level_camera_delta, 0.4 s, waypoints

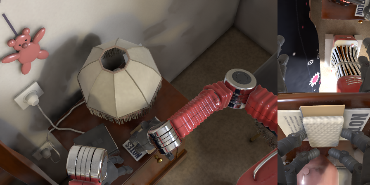R -64 1241 393, -29 90 32, -75 0 -67, 52, tips 18 -34 147, 18 35 147, -18 16 143, -18 -15 143. L -158 1033 191, 0 100 0, 73 0 69, 126, tips 18 74 147, 18 -74 147, -18 -74 147, -18 74 147. Camera 1941, -6 91 40, 100 6 0

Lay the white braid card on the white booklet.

R500500500500500500502t500499500i500501500m500501500r500499500 L500500500500500500500
